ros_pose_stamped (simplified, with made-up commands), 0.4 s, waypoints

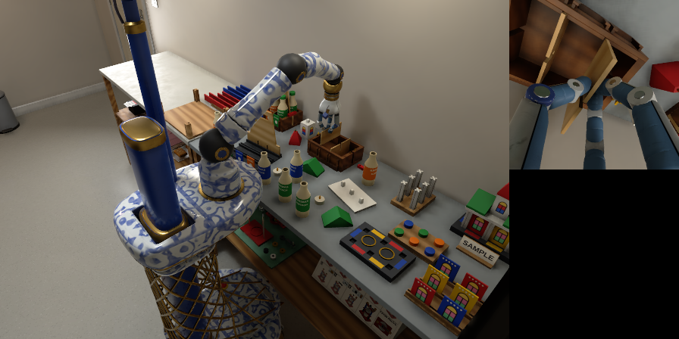R 631 31 135, 2 3 -100, 0 100 3, 1, tips 0 -12 146, 6 4 146, -5 4 146. Base. Camera -421 -855 947, 47 64 -60, 79 -62 -4
pose: {position: {x: 0.6308, y: 0.0310, z: 0.1346}, orientation: {x: -0.002, y: 1.000, z: 0.014, w: 0.008}}
gripper: {position: 0.0011}
thumb: {thumb_x: 0.0000, thumb_y: -0.0116, thumb_z: 0.1465}
index: {index_x: 0.0059, index_y: 0.0042, index_z: 0.1458}
middle: {middle_x: -0.0053, middle_y: 0.0042, middle_z: 0.1459}
base: {forward: 0.0000, left: 0.0000, turn_left: 0.000}

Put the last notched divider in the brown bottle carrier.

pose: {position: {x: 0.6310, y: 0.0311, z: 0.1261}, orientation: {x: -0.002, y: 1.000, z: 0.014, w: 0.008}}
gripper: {position: 0.0000}
thumb: {thumb_x: 0.0000, thumb_y: 0.0012, thumb_z: 0.1398}
index: {index_x: -0.0078, index_y: -0.0050, index_z: 0.1356}
middle: {middle_x: 0.0091, middle_y: -0.0055, middle_z: 0.1359}
base: {forward: 0.0000, left: -0.0001, turn_left: 0.000}
